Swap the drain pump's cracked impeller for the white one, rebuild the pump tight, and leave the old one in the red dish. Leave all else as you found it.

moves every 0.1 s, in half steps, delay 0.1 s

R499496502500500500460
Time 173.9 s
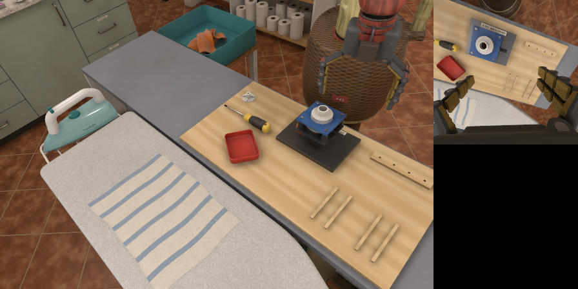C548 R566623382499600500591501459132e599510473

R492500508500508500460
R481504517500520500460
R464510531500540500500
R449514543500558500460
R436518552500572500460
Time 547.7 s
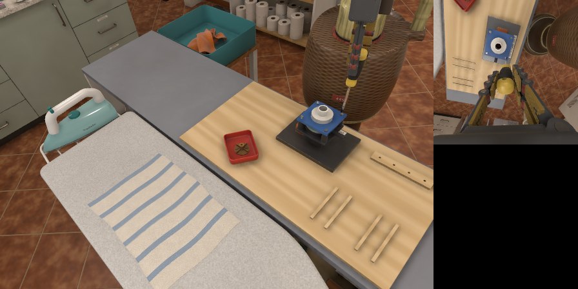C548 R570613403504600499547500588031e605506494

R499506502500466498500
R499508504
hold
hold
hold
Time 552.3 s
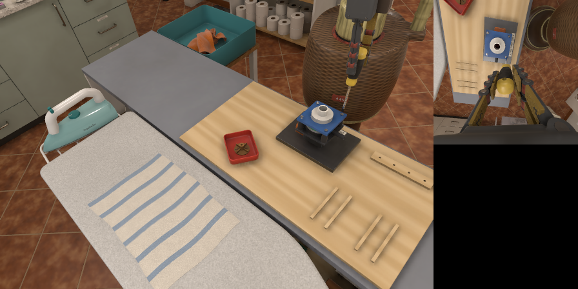C548 R570612403506600498547500588031e605506495

R503500503500422500500
R500502502
R499506502500494500500
R499508502498508499500
R497506505498548500500
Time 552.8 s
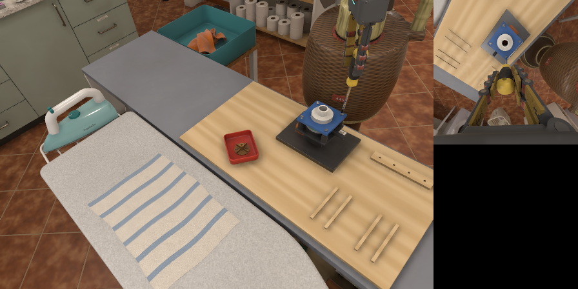C548 R570613402506600501503499600031e605506492

R497506505500594500500
R495506505500620500500
R495506505500626500500
R495506505500628500500
R496506507500628502500
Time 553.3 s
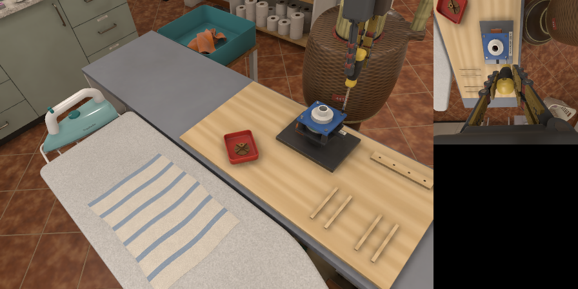C548 R570613403504600495577500564031e606506495

R498506509500628502500
R498502509502620500500
R498502509502580500500
hold
hold
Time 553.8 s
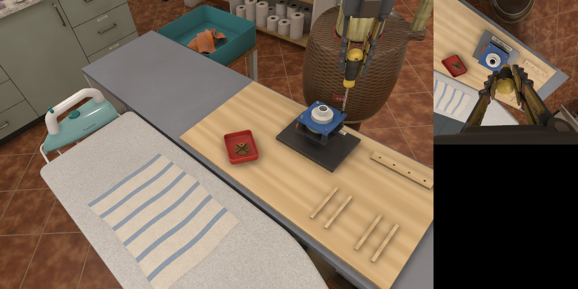C548 R569614403498600493598500481031e607505498

R499502504502502500500
hold
hold
R499502506502548501500
R500502508502596501500
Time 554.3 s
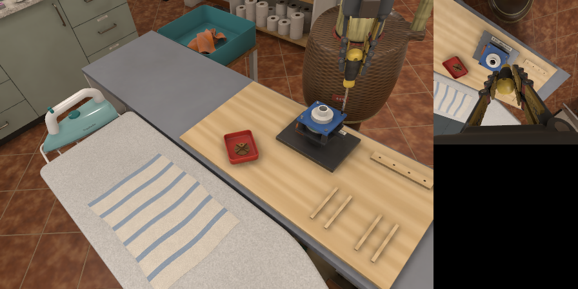C548 R569614403499600493598500480031e607505498

R502502510502624501500
R502502510502628501500
R502500508502628501500
R502500508502626501500
R501500506502626501500
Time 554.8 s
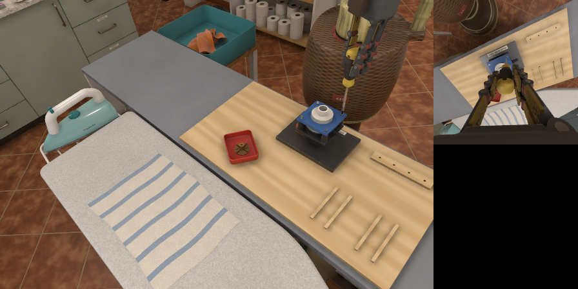C548 R570614404493600498530500404031e608505497

R501500506502628501500
R503500505502628501500
R503500503502626501500
R503500503502626501500
R502500501502628500500
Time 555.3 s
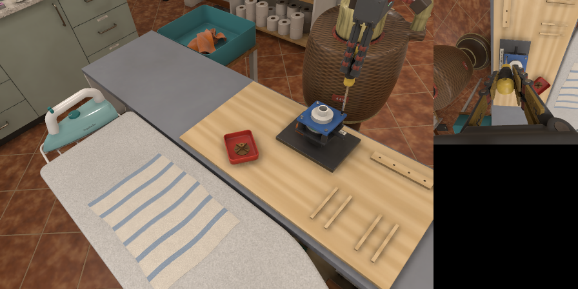C548 R571614404494600504437500422031e607506494

R502500501502628500500
R500500500502618501500
R500496502502578501500
R499490504500526500500
R499490506500460500500
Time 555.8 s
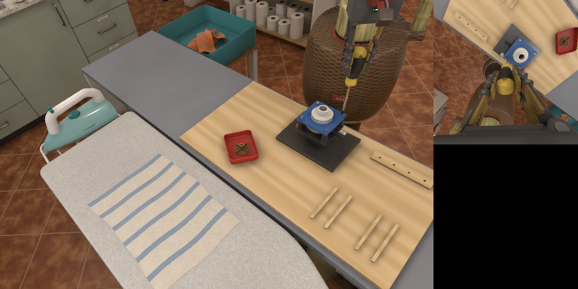C548 R571614403500600507400500508031e605507491

R498492507500408500500
R498496507500380500500
R497496505500374498500
R496496507500374498500
R496496507500374498500
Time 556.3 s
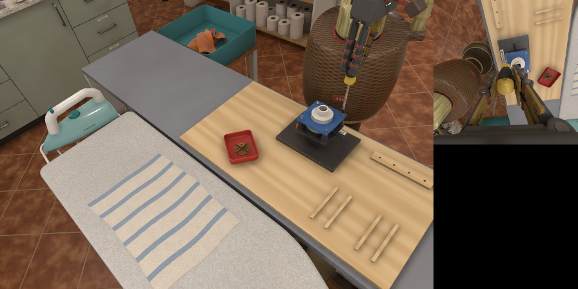C548 R571613404495600506427500432031e606506493

R495496505500376500500
R495496503500376500500
R494498501500374498500
R494496501500374498500
R494496501500374498500
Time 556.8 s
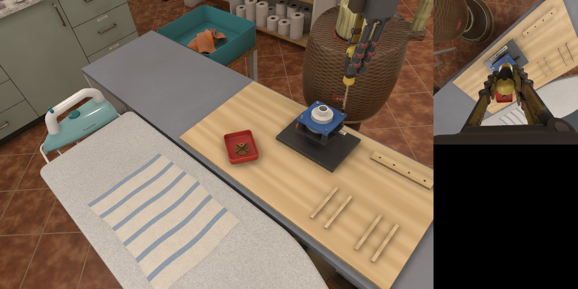C548 R570613404493600500515501401031e608505497

R496496501500374500500
R496498499498374499500
R498496499498374499500
R498496499500374498500
R500496498500374500500
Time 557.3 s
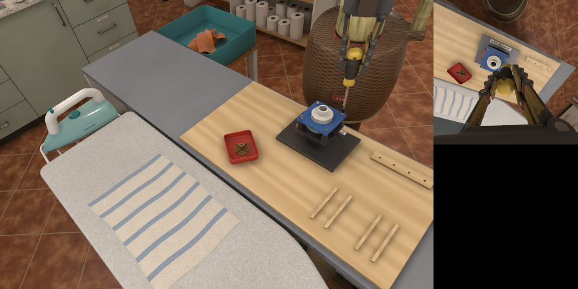C548 R569613404498600494595500467031e607505498

R500498498500374500500
R501496498498374500500
R502496500498374499500
R502496501498374499500
R503498503500374500500
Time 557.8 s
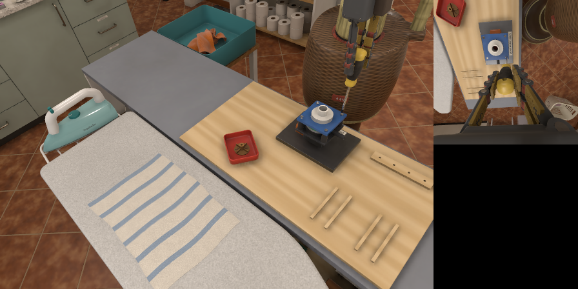C548 R570613402505600496565500576031e606506495

R503498503500382500500
R502502501500422500500
R500506502500466498500
hold
hold
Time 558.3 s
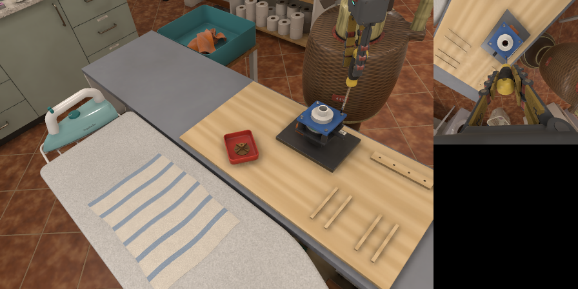C548 R570613402506600501503499600031e604506492

hold
R497500505
R498496507
R499494504
R503494503
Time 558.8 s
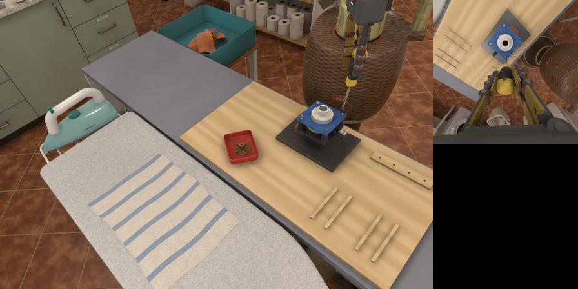C548 R570613403507600501502499600031e604506492

R504498501
R502502501
R500506502
R499510502
R499512504
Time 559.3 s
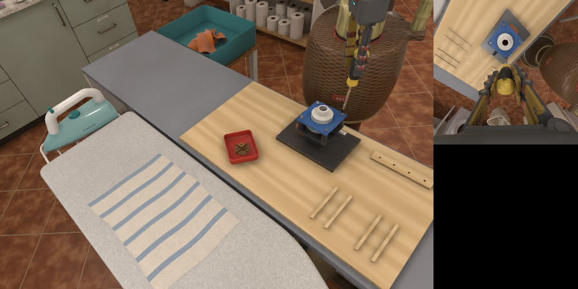C548 R571613402507600501503499600031e604506492

hold
hold
R497504505
R497496505
R499494504
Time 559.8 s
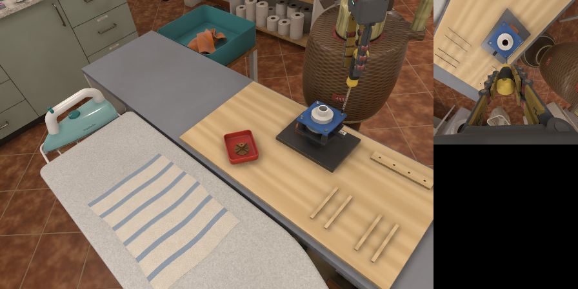C548 R570613402507600501502499600031e604507492

hold
R501498504
R501502504
R499506502
R499510502
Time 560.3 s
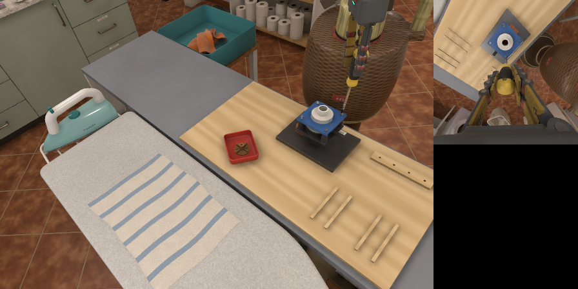C548 R571613402506600500503499600031e605506492

hold
hold
R499510502500532500500
R497510503500564500500
R497510503498582500500
